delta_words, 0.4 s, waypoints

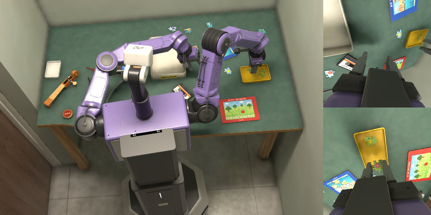R 315 1631 1107, 0 100 -1, 7 -1 -100, 31. L 41 1601 1110, 40 91 -6, 90 -41 -14, 56. Base. Camera 2469, -7 87 48, 100 8 0

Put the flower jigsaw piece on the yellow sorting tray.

R left 6 away 7 ccw 1 close 5 L right 0 tipaway 0 B500500500
